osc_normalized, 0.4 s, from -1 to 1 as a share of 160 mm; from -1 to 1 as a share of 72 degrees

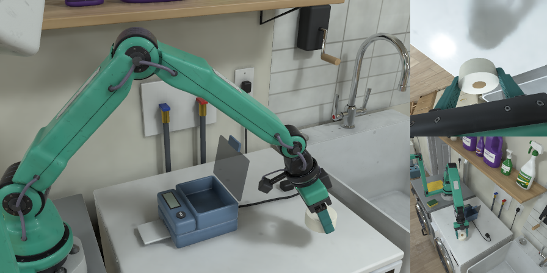R 584 -165 930, 41 -11 -91, 27 96 0, 66. Camera 56 -704 1498, 37 81 -46, 91 -41 -1

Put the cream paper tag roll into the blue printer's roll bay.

[-0.523, 0.090, 0.208, 0.000, 0.002, -0.016, -0.03]
